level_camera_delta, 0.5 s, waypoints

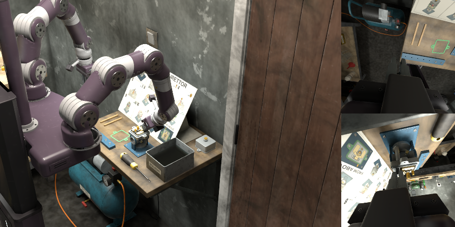R -104 1138 1621, -44 71 55, -78 1 -63, 5. L -383 1076 1859, 0 100 1, 63 0 -78, 12. Base. Camera 1255, 0 55 83, 100 0 0

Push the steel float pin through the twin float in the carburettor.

R499500500500501500515 L499500501 B500500501
